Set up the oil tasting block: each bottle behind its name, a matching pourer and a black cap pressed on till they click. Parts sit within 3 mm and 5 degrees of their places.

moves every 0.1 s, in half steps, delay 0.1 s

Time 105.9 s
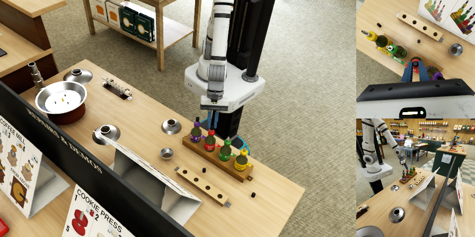C546 R542727459498591458400501506014e547600539

R501508504
R504506503
hold
R504506503
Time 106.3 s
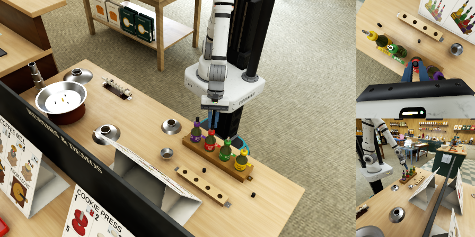C546 R543727459498590457400501506014e547600539

R504506503
R504508501
R506506501
hold
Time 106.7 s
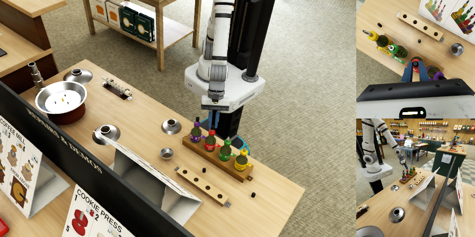C546 R543727459498590457400501506014e547600539

R504506501
R504506499
hold
R502506498
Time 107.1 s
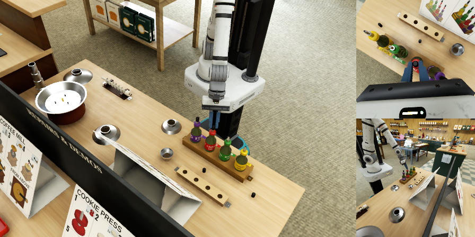C546 R544727459498591458400500506014e547600539

R500506498
hold
R501506496
hold
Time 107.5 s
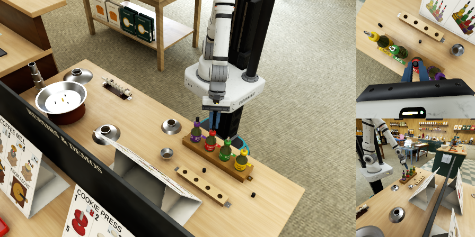C546 R544727458498591458400500506014e547600539

hold
R500506498
hold
hold
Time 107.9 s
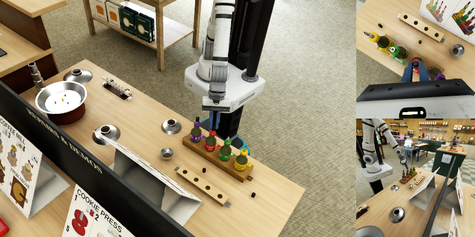C546 R544727458498591458400500506014e547600538

R498508498
hold
R496506499
R498506500
